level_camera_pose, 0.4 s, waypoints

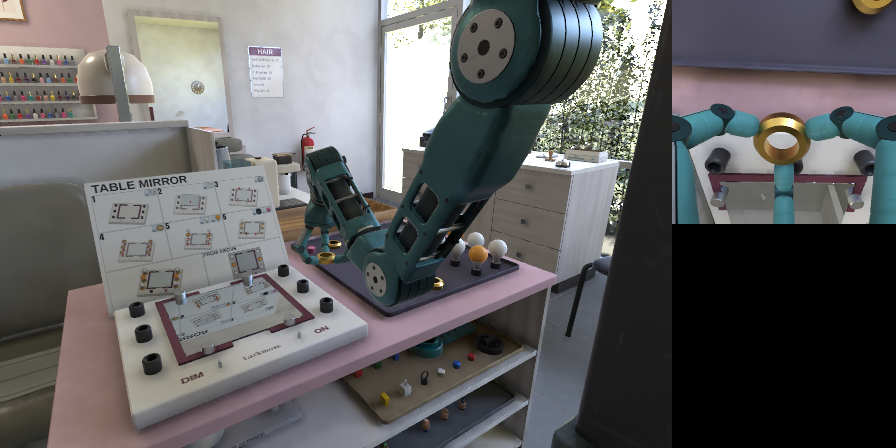R -29 349 810, 0 100 1, 6 1 -100, 43, tips 0 -32 138, 25 14 136, -25 14 136. Base. Camera 427, -1 30 95, 100 2 0
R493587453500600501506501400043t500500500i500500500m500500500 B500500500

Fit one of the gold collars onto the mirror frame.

R465582421501600500519500402028t500505498i494496498m506496498
